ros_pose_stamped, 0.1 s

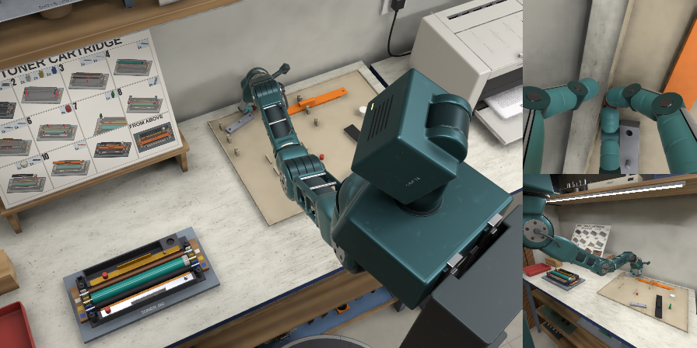R 692 -318 25, 30 -19 -93, -78 51 -36, 14, tips 0 -21 152, 5 3 149, -17 10 152. Base. Camera -147 478 1252, 42 -42 -80, -68 -73 3
pose: {position: {x: 0.6924, y: -0.3182, z: 0.0249}, orientation: {x: -0.469, y: 0.864, z: -0.160, w: 0.089}}
gripper: {position: 0.0143}
thumb: {thumb_x: 0.0000, thumb_y: -0.0214, thumb_z: 0.1524}
index: {index_x: 0.0047, index_y: 0.0027, index_z: 0.1486}
middle: {middle_x: -0.0169, middle_y: 0.0098, middle_z: 0.1522}
base: {forward: 0.0000, left: 0.0000, turn_left: 0.000}

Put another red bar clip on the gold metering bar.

pose: {position: {x: 0.6924, y: -0.3183, z: 0.0268}, orientation: {x: -0.469, y: 0.864, z: -0.160, w: 0.089}}
gripper: {position: 0.0003}
thumb: {thumb_x: 0.0000, thumb_y: -0.0216, thumb_z: 0.1525}
index: {index_x: 0.0041, index_y: 0.0025, index_z: 0.1486}
middle: {middle_x: -0.0115, middle_y: 0.0069, middle_z: 0.1506}
